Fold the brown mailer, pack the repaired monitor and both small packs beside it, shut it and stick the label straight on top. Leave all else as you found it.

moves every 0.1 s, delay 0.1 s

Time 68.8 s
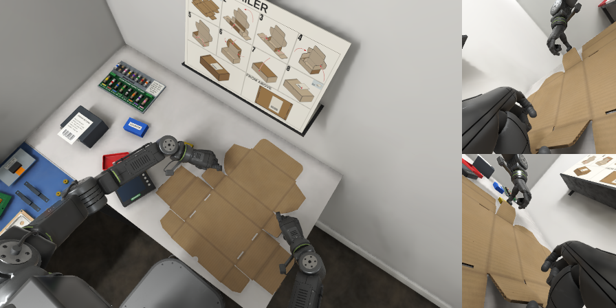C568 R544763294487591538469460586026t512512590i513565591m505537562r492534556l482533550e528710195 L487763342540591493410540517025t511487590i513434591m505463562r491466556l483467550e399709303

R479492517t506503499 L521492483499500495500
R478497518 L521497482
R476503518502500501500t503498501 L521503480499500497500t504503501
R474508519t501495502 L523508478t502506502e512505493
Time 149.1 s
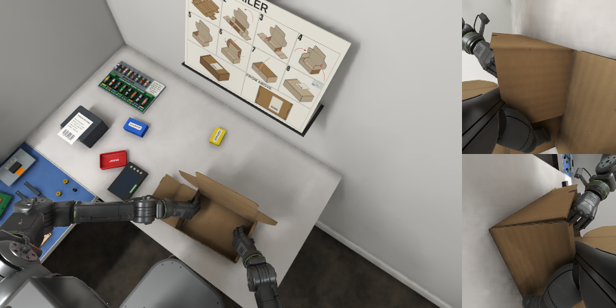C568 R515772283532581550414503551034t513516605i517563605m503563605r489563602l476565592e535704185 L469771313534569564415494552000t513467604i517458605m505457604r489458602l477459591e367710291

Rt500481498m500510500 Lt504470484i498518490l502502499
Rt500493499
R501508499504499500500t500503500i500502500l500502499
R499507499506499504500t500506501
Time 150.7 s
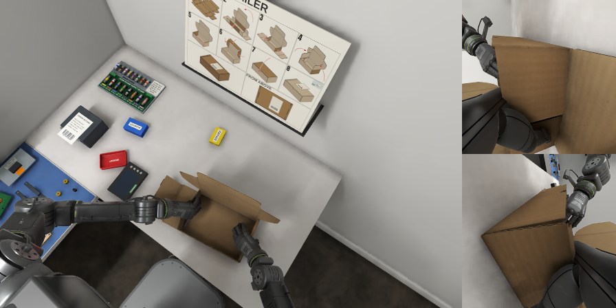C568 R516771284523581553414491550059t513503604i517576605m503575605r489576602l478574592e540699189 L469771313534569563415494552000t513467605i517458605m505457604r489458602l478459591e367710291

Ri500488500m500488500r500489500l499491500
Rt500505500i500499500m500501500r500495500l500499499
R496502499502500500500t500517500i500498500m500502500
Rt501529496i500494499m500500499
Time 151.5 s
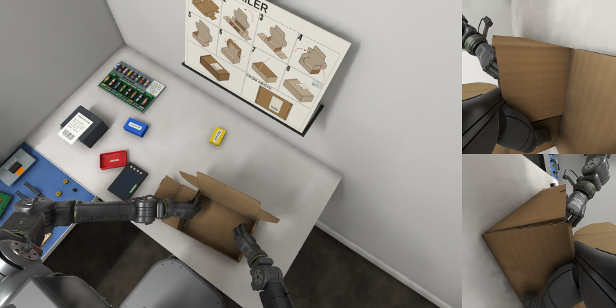C568 R516771284524581553414491551026t513521604i517556604m503564604r489568602l477570592e540698189 L469770313534569563415494552000t513467604i517458605m505457604r489458602l478459591e367710291

Rt500492501i500508502
Rt500491501l500498500
R495501498
Rt500497500
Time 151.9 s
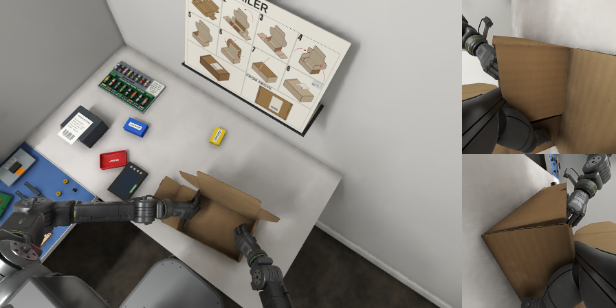C568 R516772284524581553414491551035t513514605i518562605m503563605r489563602l477565592e540699189 L469770313534569563415494552000t513467604i517458605m505457604r489458602l477459591e367710291

R496501498t499500500i500497500m500498501r500496500l500498500
R498499498503498498500t500501500i500491500m500492501r500490500l500493500
R500498498503497495500t500503500i500496500m500496500r500495500l500494500
R501496498502497493500t501511498i500498499m500500499
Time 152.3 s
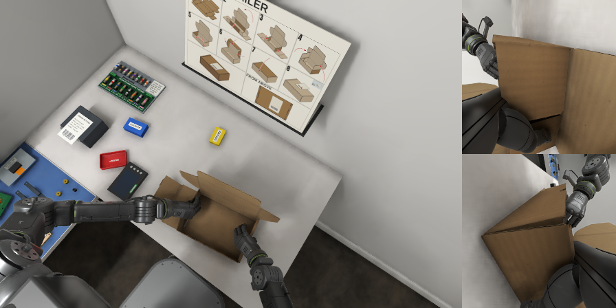C568 R516771284523581554414492550032t512513605i518557605m503559606r489557603l477561592e540698189 L469770313534570563415494552000t513467604i517458605m505457604r489458602l477459591e367710291

R502495497502497493500t502523494i500495497m500500498 L500502501
R502494497502496493500t503534488i499485495m501493498r500499500l500499500
R503494498502497494500t503529489i499485496m501492498r500497500l500497500
R501496499501497496500i500489497m500492498r500495500l500496500
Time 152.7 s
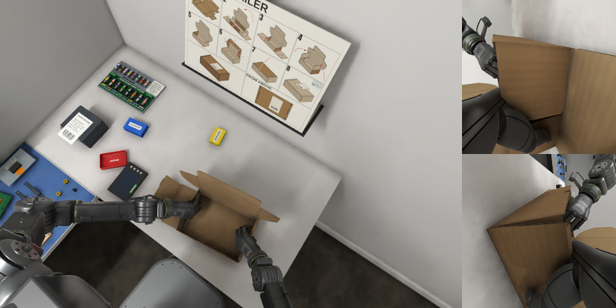C568 R518770284528578556412498547009t514530602i517548602m504555604r489557602l477558592e540698187 L469770313534570563415494552000t514467604i517457605m505458604r490459601l478460591e367710291

Rt502523490i500489497m500494499r500494500l500494500
Ri500487495m500495499r500494500l500494500
Rt501521490r500495500l500495500
Rt500518492i500488496r500496500l500496500
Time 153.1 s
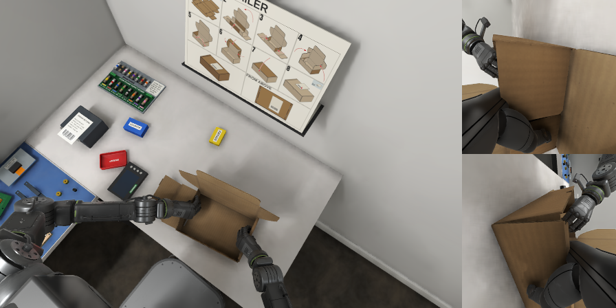C568 R518769284529578556411501546004t515532602i517549604m504550603r489550603l477552592e540698187 L469770313534570563415494552000t514467604i517457605m505458604r490459601l477460591e367710291

Rt500514494i500491497m500497500r501496498
Rt499511496i499493498m500499501r501496498
Rt499508498i499495499m500500501r501497499
R498498500t498505498i499497499m500501500r500499500
R498498500t498502499i500498499m500501500r499500500
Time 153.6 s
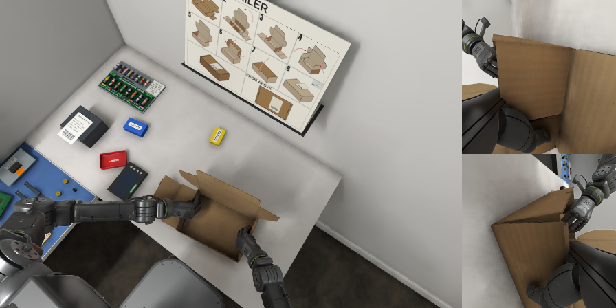C568 R518769284529577556411500545006t515531603i517548604m504550604r490549603l477549592e540698187 L469770313534570563415494552000t514467604i517457605m505458604r490459601l477460591e367710291

Rt498501500i500499500m500502501
Rt498500500i501500500
Rt499502500i500499500m500500501r501498499l500499500
Rl500498500
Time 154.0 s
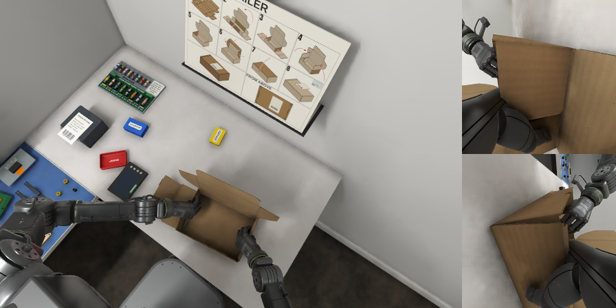C568 R518769284529577557411500545009t513529604i518549605m504551605r489549603l477549592e540698187 L469770313534570563415494552000t514467604i517457605m505458604r490459601l477460591e367710291

Rt500501500r501499500
Ri500499500 L499503501502500499500
Rt500500499 L499504500505500497500
Rt499500500 L499506500508500496500
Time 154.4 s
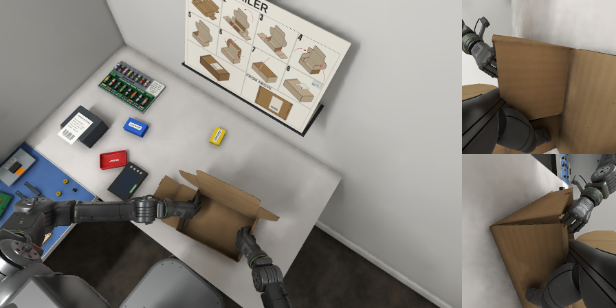C568 R518769284529577557411500545009t513528604i518549605m504551605r490549603l477548592e540698187 L469770313535568564415494552000t514467604i517457605m505458604r490459601l477460591e367710290

Ri500499500 L498508500509500496500
L497509500508500496500t503468481r501503499l500500501
Ri500499500 L497509500507500497500
Rm500501500
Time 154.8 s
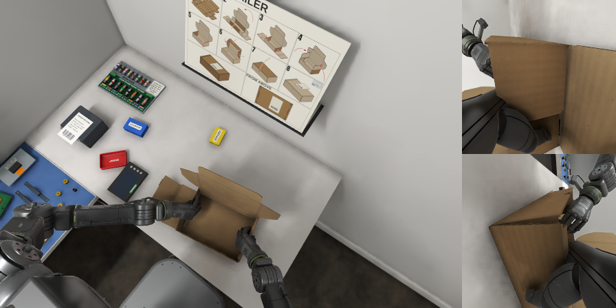C568 R518769284529577557411500545010t512527604i518550605m504551605r490549603l477547592e540698187 L469770313536565567415494552000t514466604i517457605m505457605r490458602l477459592e366712288

Rt501500500 Lt503469482l501502499
Ri500500499
hold
L498510501505500497500
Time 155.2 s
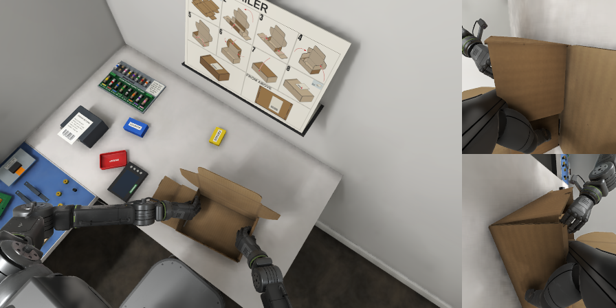C568 R518769284529577557411500545011t513527604i518550605m504552605r490549603l477547592e540698187 L469770313536565567415493552000t514466604i517456605m505457605r490458602l477460592e366711288

L499510502503500498500
Rt500503499i500498500m500499500r500498499 L499511502501500499500
R501501501498500499500t501514495i499492498m500496498r500497499 L499511503500499499500
R502503502497500499500t502525489i499486495m500493497r500496498l500499499 L499512503499499500500
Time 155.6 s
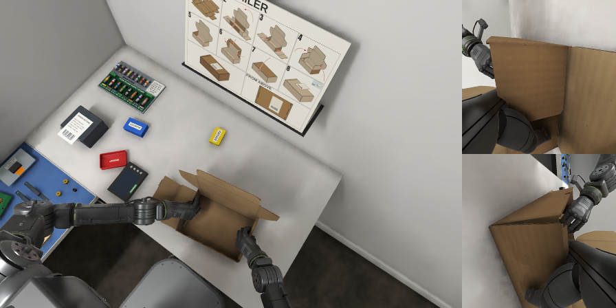C568 R518769284529577557411501545008t513529604i518549605m504550605r489548602l477547592e540698187 L469771313535568565415494553000t514466604i517456605m505457604r490459602l477460592e367711290

Rt504530485i499484493m500492496r501495498l500498499 L499511504
R501502502t504527486r501495498
Rt504527486i499485493l501497499
hold
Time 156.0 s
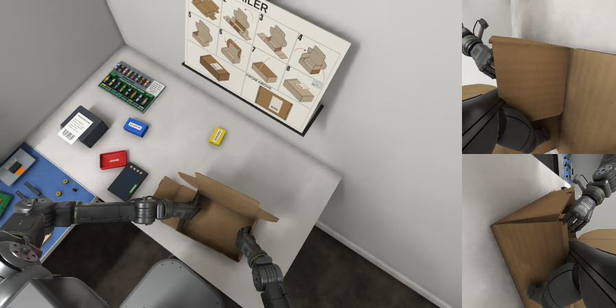C568 R518769284530578555411502545004t513532603i516548604m503548604r490548602l477547592e540698188 L469771313535569564415494552000t514466604i517456605m505457604r490459602l477460592e367710291

Ri500484493
hold
hold
R500508501t503524488i503486494m500495498r500496498 L499509503500500500500t503472485i499517492m499506497l500501500
R499514500t503519492i503488496m500496499r500496499l501498500 L498508503497500501500t502476489i499514494m499505498r500502499
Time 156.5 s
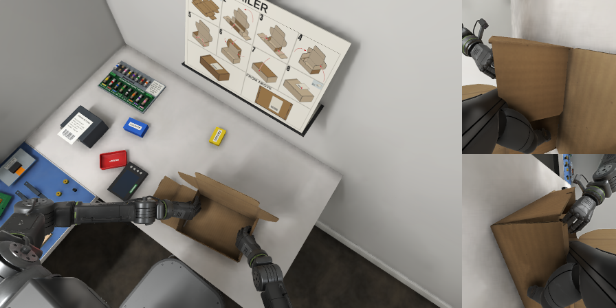C568 R518769284530578555411502545004t512531603i514547604m503548604r490548602l476547592e540698188 L469771313534569563415494552000t514466604i517456605m505457604r490458602l477460592e367710291

R499515500t502515494i503490497m500497500r500497499l500498500 Lt501480491i499512495m499504498
R499515500t502514495i501493498m501498500r500498500l501499500 Lt502483493i500511496m500503499
Rt503513496i500494498 L500507503t502484494i500509496r500502499
Rt503512496i499495498m500499499 L500507503t502486495
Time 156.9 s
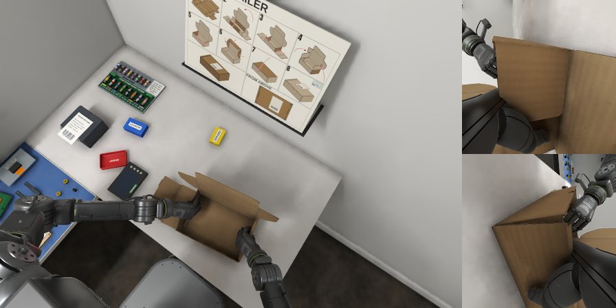C568 R518770284530579554411502546005t511530604i517547605m504548604r489547602l477547592e540698189 L469771313534571562415495553000t512467604i518456606m503456605r489458602l476459592e368709293

R501512499501499500500t503511496 Lt502486495i499508497m500503499
Rt502508498i500497499m500500499 Lt502487495i499507497m500502499
Rt501503499i500499499m501500500r500499500
Rt500499500i500501500r500501500l500501500 Lt503487496i500506498r501502499
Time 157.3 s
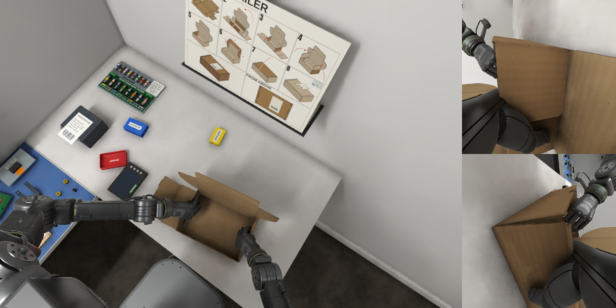C568 R518771284530580553411503546006t511529604i517547605m504548604r489547602l477547592e540698189 L469771313534571562415495553000t512468604i517456605m503457605r489458602l476459592e368709293

Rt500499500i500501500m500501501r500502500l500502500
R500511500t500499500i500501500m500501500 Lt503488496r500501499
R500513499m500501500 Ll502501499
R500516499
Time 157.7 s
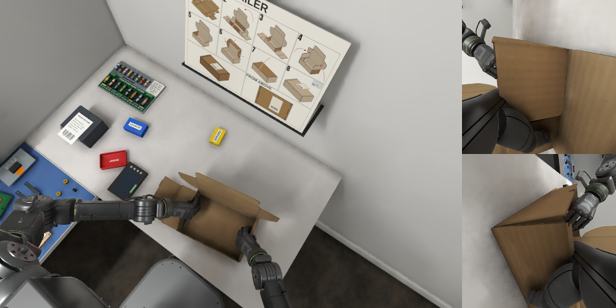C568 R518771284530580552411503546010t510527604i517549605m504549604r489549602l477549592e540699189 L469771313534571562415495552000t512468605i518457606m503457605r489457602l476459592e368709293

R500516499
R499514498 Li500505498
R498510498t501503499
R503502502500500500500i500501500m500501500l500501500 L503502502500500500500
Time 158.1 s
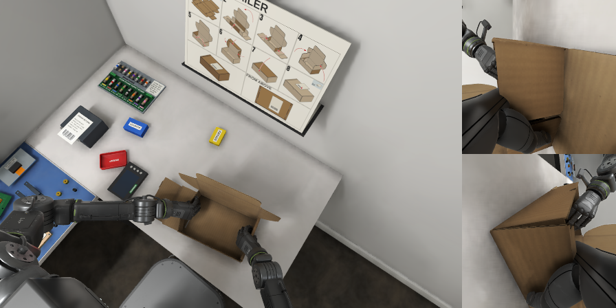C568 R519772284530581550412504547011t510525604i517549605m504549604r489549602l477549592e540698190 L468771313534571562415495552000t512468605i518457605m503457605r489457602l476458592e368709293

hold
L502502502500500500500
Rt501502500
R499502499503499500500 L499502501i499505498r501501500l500501500
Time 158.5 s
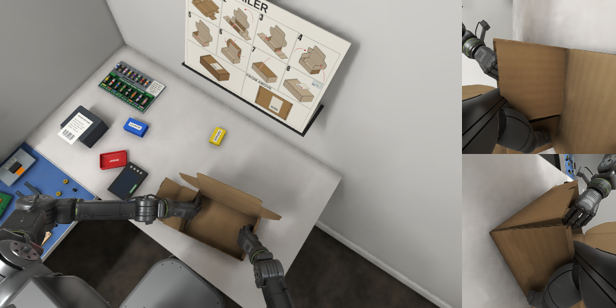C568 R520772285530582549412505547011t511527604i517550605m504550604r489549602l477550592e540699190 L469771313533572561415495552000t513468605i518457606m503457605r489457602l477459592e368709293

Rt503499501i501500501m499500501r500497500l500497500
R499501499504497500500t502499501i501497501m499497501r500494500l500495500
R500499499505496500500l500495500
R501497498506495500500i500495500m500495500r500499499
